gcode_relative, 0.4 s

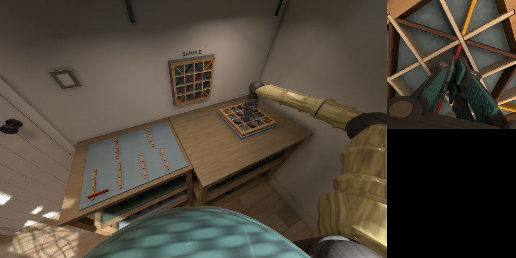R 815 -469 855, -1 -1 -100, 47 88 -1, 5. Base. Camera 132 -10 1459, 71 -8 -70, -11 -99 0

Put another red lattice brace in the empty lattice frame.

G91 G1 X0.7 Y-0.6 Z-7.7 A0.0 B0.0 C0.0 S0.0
